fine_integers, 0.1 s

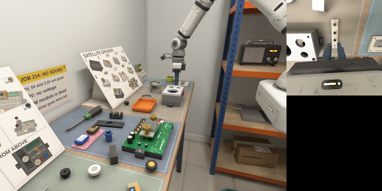R 546 -234 68, 0 1 -100, 8 -100 -1, 16. Base. Camera 397 748 357, 32 -88 -35, -94 -34 -1
54556,-23437,6827,-31290,-1314,-4,1626,0,0,0

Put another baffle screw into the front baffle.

54666,-23589,5206,-31210,-3517,22,1626,24,-1,0
